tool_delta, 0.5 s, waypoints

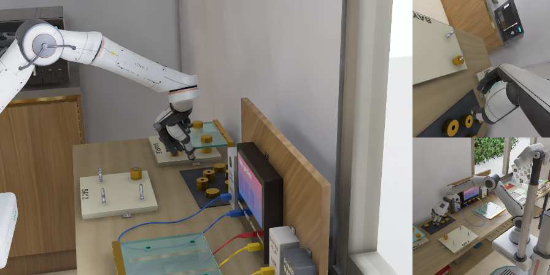R -94 723 1896, 32 91 25, -61 -1 79, 52, tips 21 30 177, 33 103 178, 9 104 178, -14 57 93, -31 56 84. Base. Camera 829, -1 34 94, 100 3 0

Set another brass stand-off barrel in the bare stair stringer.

R458456547501498501499t500500500i501500500m500500500r500500500l500500500 B500500500
